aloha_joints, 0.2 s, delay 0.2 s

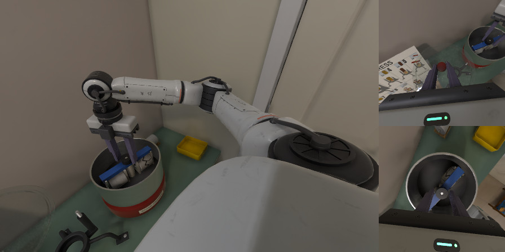R joints 78 49 -71 95 -97 101 114, 489 -269 190, 0 0 -100, -93 -36 1, 50. L joints 76 29 -57 124 -120 100 56, 471 46 317, 54 -26 -80, -43 -90 0, 28. Torso joints 393. Base. Camera 115 -74 597, 41 -68 -60, -86 -52 0
[1.332, 0.507, -1.000, 2.164, -2.086, 1.745, 0.977, 0.22, 1.355, 0.850, -1.238, 1.663, -1.698, 1.758, 1.982, 0.39, 0.393, 0.000, 0.000, 0.000]

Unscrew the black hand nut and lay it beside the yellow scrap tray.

[1.332, 0.507, -0.999, 2.165, -2.086, 1.746, 0.977, 0.00, 1.355, 0.852, -1.238, 1.666, -1.698, 1.755, 1.945, 0.22, 0.393, 0.000, 0.000, 0.000]
